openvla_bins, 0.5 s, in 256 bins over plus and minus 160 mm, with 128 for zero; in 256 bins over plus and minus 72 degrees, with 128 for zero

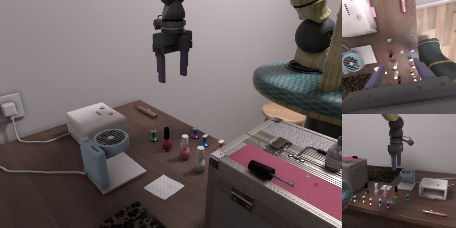R 6 -115 754, 1 89 45, 72 -32 62, 77. Camera 461, -1 -90 -44

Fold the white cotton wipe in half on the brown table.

115 202 70 128 122 126 134
